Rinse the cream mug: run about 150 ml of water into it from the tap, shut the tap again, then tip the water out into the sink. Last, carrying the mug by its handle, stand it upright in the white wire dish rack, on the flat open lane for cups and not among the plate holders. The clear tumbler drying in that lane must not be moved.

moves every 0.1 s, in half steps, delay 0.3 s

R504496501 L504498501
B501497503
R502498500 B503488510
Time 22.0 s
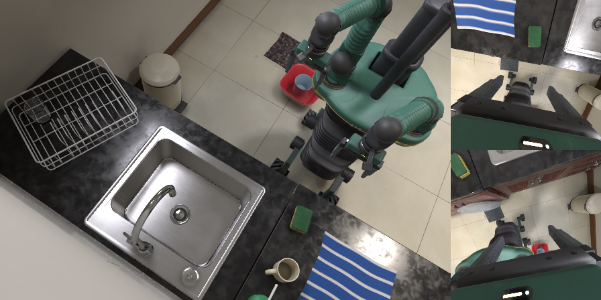C567 R593757432500600500418500557110e651712479 L628768352500600500418500557110e686736390

B507476519
B511465528
R487502508 B514455536
B517448543
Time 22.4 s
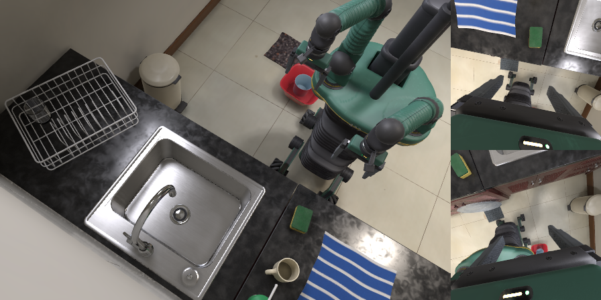C567 R591757430499600500416499555110e646712479 L628768351499600500416499555110e683736392

B519443548
B520440550
B520439550
B520442549
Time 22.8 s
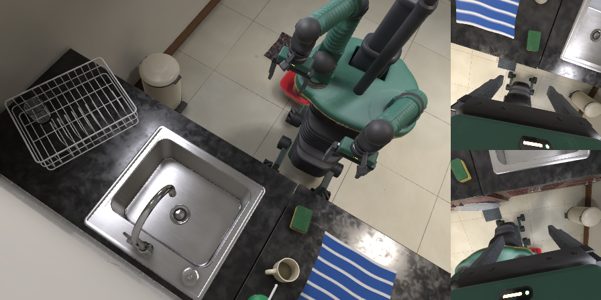C567 R572757423500600500410500544110e622712478 L619768350500600500410500544110e669737396

B518446546
B516451541
B513459534
B510470525
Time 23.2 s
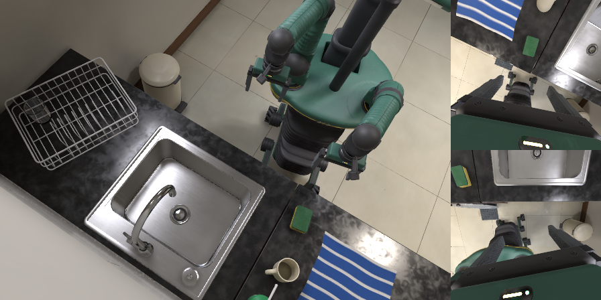C567 R552758412500600500405500530110e595712473 L610768346500600500405500530110e654736399

B506481516
B503491506
B506493492
B515486477
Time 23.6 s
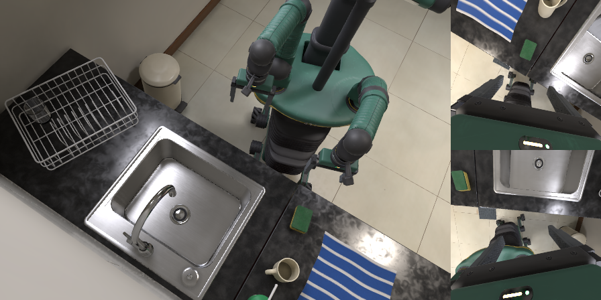C567 R542758404501600500403501523110e581712469 L605768342501600500403501523110e646736400

L496500501 B525475462
B533466450
B538460443
B540457440
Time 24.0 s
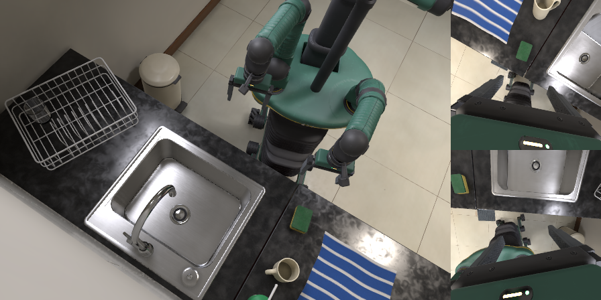C567 R535756405499600500404499528110e573712468 L594767340499600500404499528110e634736394

B539459441
B535465446
B528473457
B519482471
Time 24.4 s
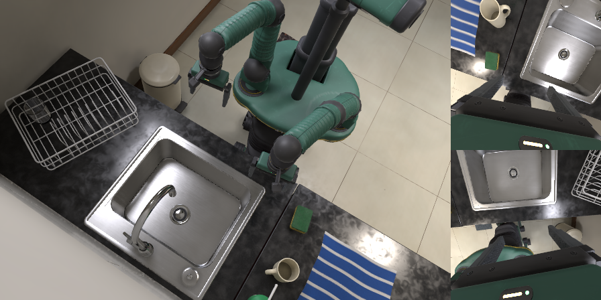C567 R499758412501600500411500545110e551712466 L546768338501600500411500545110e597737384

B509492487
hold
hold
hold
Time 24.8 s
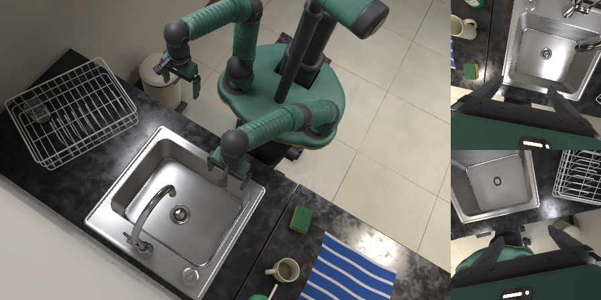C567 R483758418501600500415501553110e541712468 L522768340501600500415501553110e580736381

hold
hold
hold
hold
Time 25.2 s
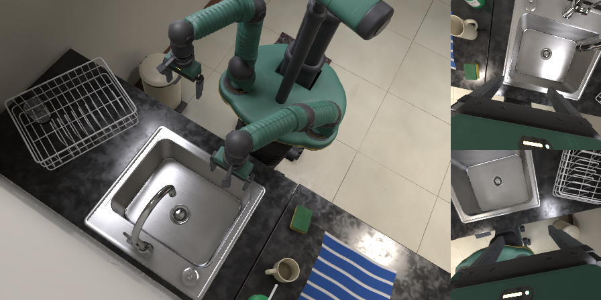C567 R486757417500600500415500553110e541712467 L525768339500600500415500553110e580736380

hold
hold
hold
R497500492496498501492 L513502492497504504500
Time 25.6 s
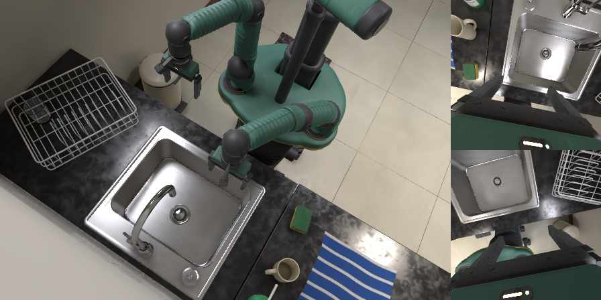C567 R485757418500600500415500553110e541712467 L524768340500600500415500553110e579737381

R490504481489496505484 L525508479495508507500
R482508465479492507500 L545516462490514515500
R474512450471490508492 L562524446487518521500
R469514442466488510500 L573528435485522524500
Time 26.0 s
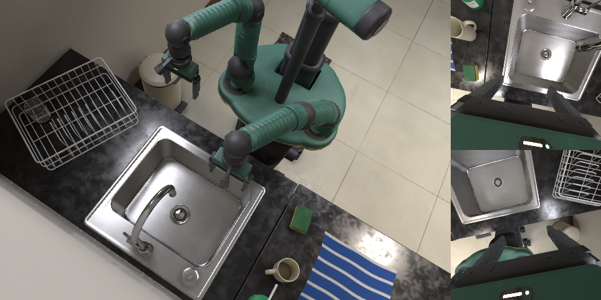C567 R483758416499600497414501552094e541712467 L526769338498600499417499555110e585731383

R466516437464486513492 L574530429484524526500
R464516435462486513500 L576532429482524526500
R464514435462488513492 L576532431483522524500
R464514437462488513500 L576532431483524524500
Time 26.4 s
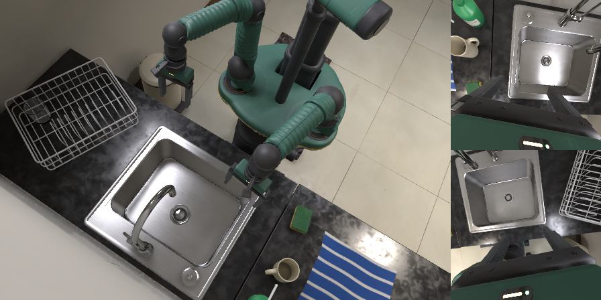C567 R477762404494597475410506543078e542712469 L539776325481598491427492568110e604719389

R464514437462486513492 L574532431483524524500
R464514437462486513500 L574530431482524526500
R464512437462486513492 L574530431482524526500
R464512437462486513500 L576530431483524524500
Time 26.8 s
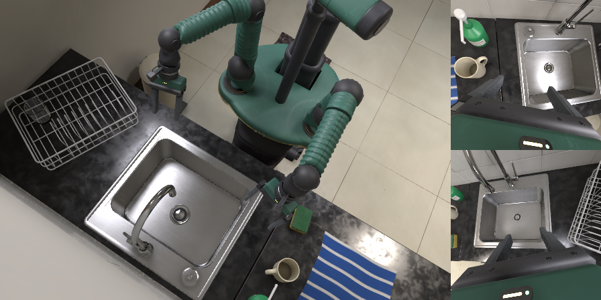C567 R469766391490586450406508532062e541712469 L554783310462591484441489580110e614716391

R464512437462488511492 L575532433483524524500
R466512439462488511500 L573532433482524526500
R466510439462488513494 L573530433482526526500
R465510441462488513500 L575528433482526526500
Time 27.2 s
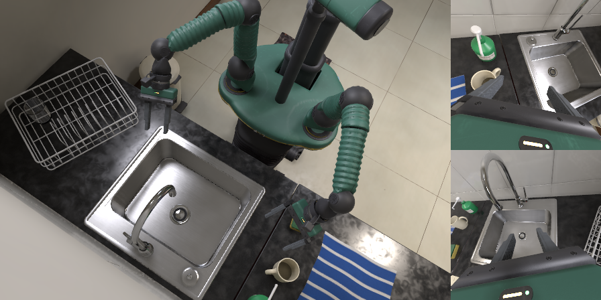C567 R462769377490569429402507521046e536712465 L570790295443580483458490590110e621719383

R466512439464488511500 L573530437483524524500
R466518433470490510500 L566538442485520522500
R469526425477492509500 L557546451487518521500
R475536416483496506500 L539560467490512515500
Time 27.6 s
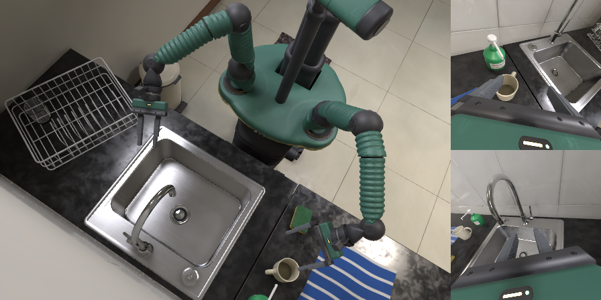C567 R454772364493548413401503510040e526714456 L585797281427567486477495597110e631729366

R478542408492498503497 L522570483493506507500
R478548404496500501497 L509560495
R478550402 L502542502
R480550403 L499520504500500500500
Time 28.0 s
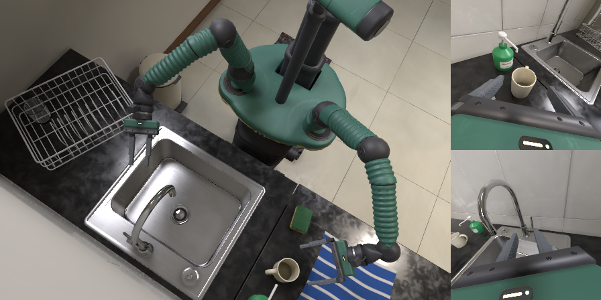C567 R449780347495538408400500506040e515720444 L594810273419557489487500599110e640743354

R480548403
R480548405
R483544413
R486532434
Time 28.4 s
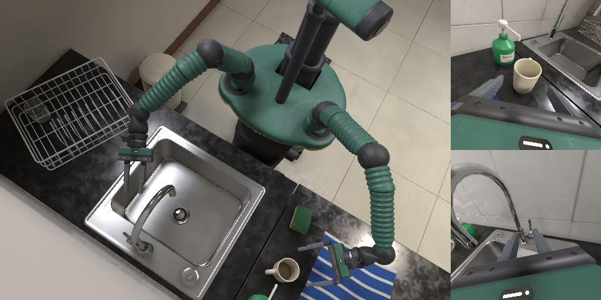C567 R444790326495538408400500505037e506731430 L594816273418557489487500599110e641746352

R492520457
R497506479
hold
R500496502
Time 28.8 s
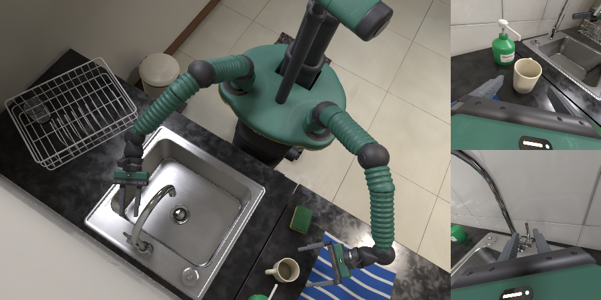C567 R441798311495538408400500506037e500742421 L594816273419557489487500599110e641746352

hold
hold
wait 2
R499494506 L497494504
L497492506
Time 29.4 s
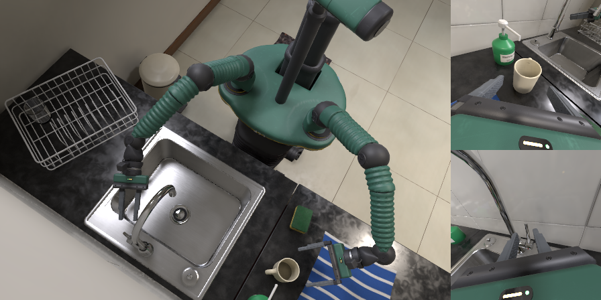C567 R441799310494537407400500506037e500743421 L594816273419557489487500599110e641746352

hold
hold
hold
L486508500
L470518498
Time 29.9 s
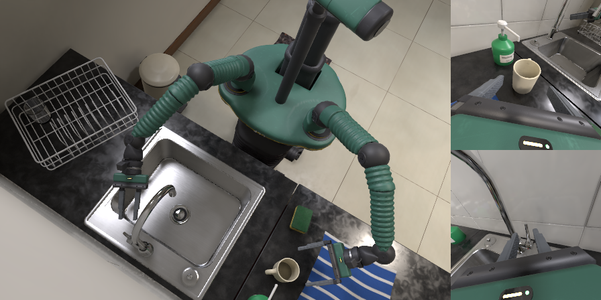C567 R441798311494537407400500506037e500742421 L594815273419557489487500599110e640745352

L450532494
L439538492
L440536494
L450530496
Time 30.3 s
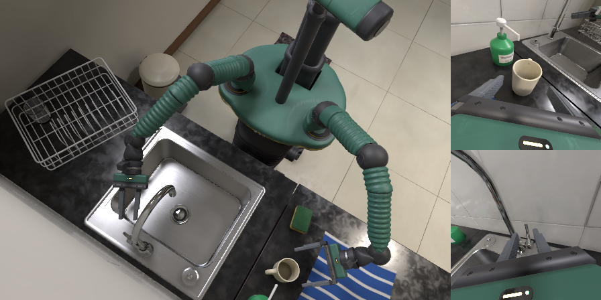C567 R441798311494537407400500506037e500742421 L588819272419557490487500599110e638747351

L466520498
L478512499
hold
hold
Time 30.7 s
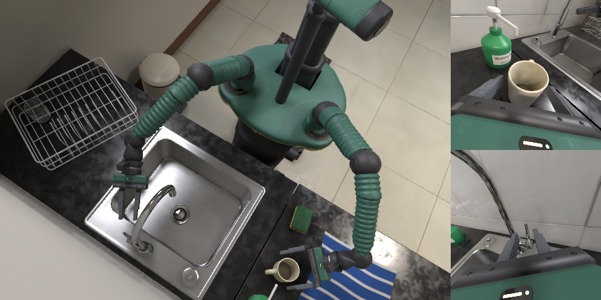C567 R441798311494537407400500506037e500742421 L578827271419557490487500599110e635751348

hold
L499496504500500500460
L500496502500500500460
L500496502500500500460
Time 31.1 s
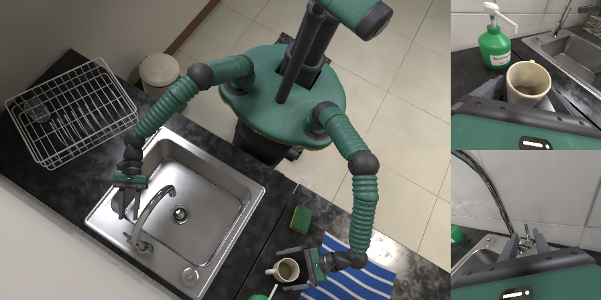C567 R441798311494537407400500506037e500742421 L577827271419557489487500599110e634751347

L500496502500500500460
L499498504500500500490
L499498504500500500490
L499498504498500500490
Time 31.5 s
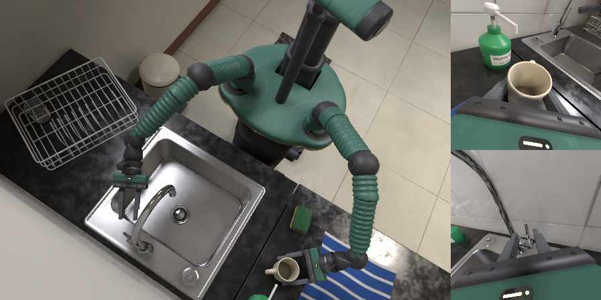C567 R441798311494537407400500506037e500742421 L577827270419557490487500599077e634752347

Le490500499
hold
hold
hold
L499498504500500500500
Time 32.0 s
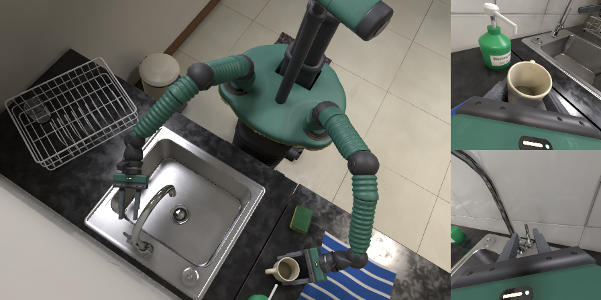C567 R441798311494537407400500506037e500742421 L577827271418557489487500599077e633751347

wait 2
L502488502
L505476505
L509452505
L513432510
L512410514
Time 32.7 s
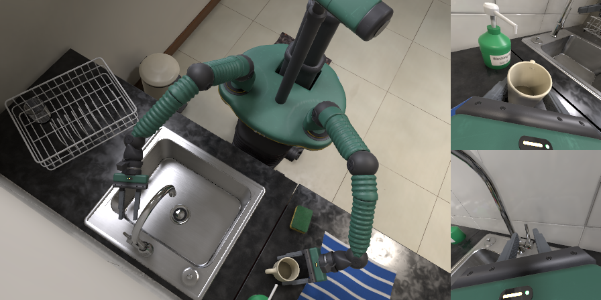C567 R441798311494537407400500506037e500742421 L577827271419557489487500599077e633750348

R499496504 L512396520
L509388523
L507386525
L505388527
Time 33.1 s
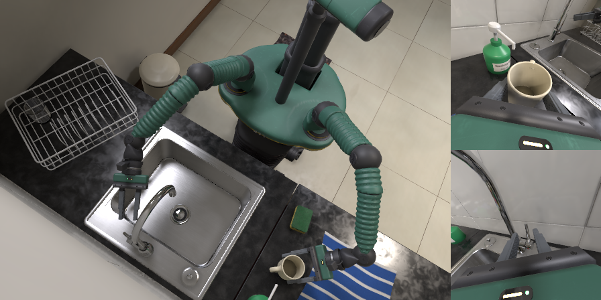C567 R441798311494537407400500506037e500742421 L580812272419557489486500599077e634742354

L498396530
L477420535500500500500
L452448542
L425478551
